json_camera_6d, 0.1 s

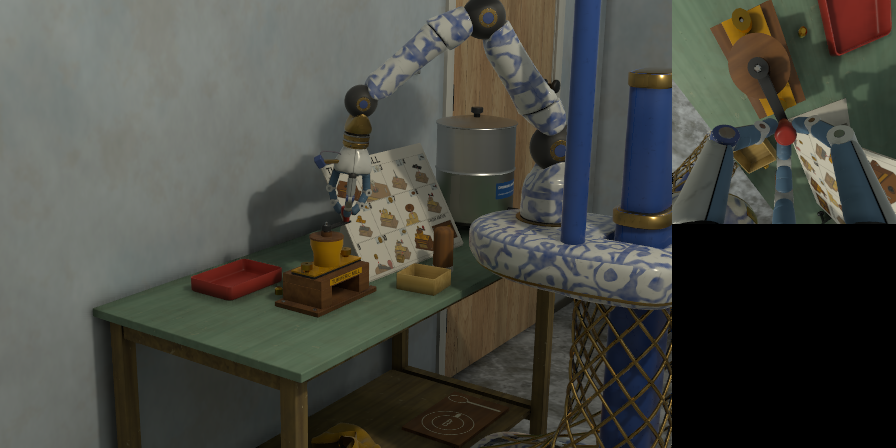R 26 -34 2256, -12 95 29, -1 -30 96, 19, tips 0 -16 146, 16 10 147, -15 9 146. Base. Camera 750, 0 -97 -26
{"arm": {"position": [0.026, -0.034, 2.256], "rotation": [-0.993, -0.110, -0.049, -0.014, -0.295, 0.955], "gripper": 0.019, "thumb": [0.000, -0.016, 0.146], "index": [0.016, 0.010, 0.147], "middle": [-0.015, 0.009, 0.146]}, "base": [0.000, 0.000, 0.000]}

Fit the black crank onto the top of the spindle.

{"arm": {"position": [0.026, -0.034, 2.256], "rotation": [-0.993, -0.108, -0.048, -0.014, -0.298, 0.954], "gripper": 0.021, "thumb": [0.000, -0.018, 0.146], "index": [0.017, 0.010, 0.146], "middle": [-0.015, 0.010, 0.146]}, "base": [0.000, 0.000, 0.000]}
